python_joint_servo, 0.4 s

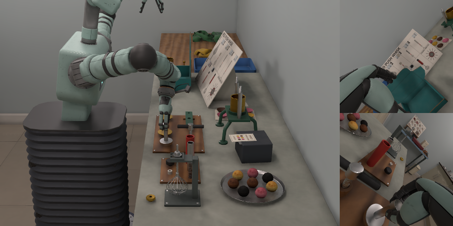R joints 115 66 -110 127 -124 121 -40, 377 -266 77, 0 -1 -100, -25 -97 1, 11, tips 13 28 103, 18 52 105, 3 52 104. L joints -29 99 98 112 160 -136 83, 294 399 390, 0 0 -100, -100 0 0, 81, tips 13 10 103, 18 -89 104, 3 -90 105. Torso joints 209. Base. Camera 420 -1921 827, -2 92 -39, 100 1 -1
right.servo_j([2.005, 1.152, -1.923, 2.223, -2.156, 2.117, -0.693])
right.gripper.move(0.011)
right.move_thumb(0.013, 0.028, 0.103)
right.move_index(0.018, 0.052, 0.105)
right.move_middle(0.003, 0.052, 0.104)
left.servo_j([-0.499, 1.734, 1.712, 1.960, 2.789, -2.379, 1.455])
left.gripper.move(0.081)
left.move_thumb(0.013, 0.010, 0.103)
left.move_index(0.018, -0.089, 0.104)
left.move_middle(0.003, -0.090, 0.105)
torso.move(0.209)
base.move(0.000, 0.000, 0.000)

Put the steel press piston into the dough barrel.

right.servo_j([2.154, 1.073, -1.907, 2.160, -2.126, 2.148, -0.913])
right.gripper.move(0.000)
right.move_thumb(0.014, 0.035, 0.102)
right.move_index(0.017, 0.045, 0.103)
right.move_middle(0.003, 0.050, 0.104)
left.servo_j([-0.499, 1.733, 1.711, 1.961, 2.788, -2.378, 1.453])
